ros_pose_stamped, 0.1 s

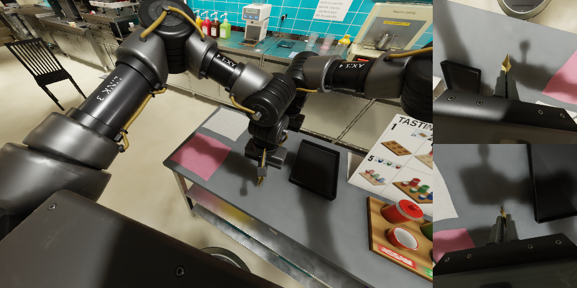R 624 -68 145, 11 -6 -99, -20 -98 4, 8. L 440 -29 144, 8 -16 -98, 20 97 -14, 2. Base. Head 20 49. Camera 124 27 594, 62 23 -75, 34 -94 0
right_pose: {position: {x: 0.6236, y: -0.0676, z: 0.1448}, orientation: {x: 0.993, y: -0.100, z: 0.059, w: 0.026}}
right_gripper: {position: 0.0079}
left_pose: {position: {x: 0.4401, y: -0.0292, z: 0.1441}, orientation: {x: 0.098, y: 0.991, z: -0.076, w: 0.050}}
left_gripper: {position: 0.0018}
base: {forward: 0.0000, left: 0.0000, turn_left: 0.000}
head: {pan: 0.349, tilt: 0.851}

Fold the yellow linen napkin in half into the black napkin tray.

right_pose: {position: {x: 0.6416, y: -0.0943, z: 0.1463}, orientation: {x: 0.991, y: -0.100, z: 0.074, w: 0.038}}
right_gripper: {position: 0.0050}
left_pose: {position: {x: 0.4579, y: -0.0552, z: 0.1455}, orientation: {x: 0.095, y: 0.988, z: -0.110, w: 0.061}}
left_gripper: {position: 0.0000}
